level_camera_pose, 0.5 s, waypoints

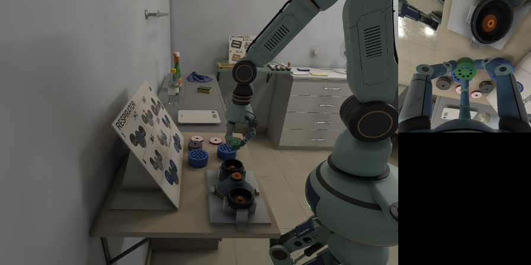R 142 402 721, -1 100 1, -99 -2 15, 35, tips 0 -24 145, 23 13 145, -22 13 145. Base. Camera 499, 2 46 89, 100 -3 0
R535601430499600501401498515035t500500500i500500500m500500500 B500500500

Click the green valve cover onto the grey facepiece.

R532597402499600499401499515020t500527484i465480475m534479476
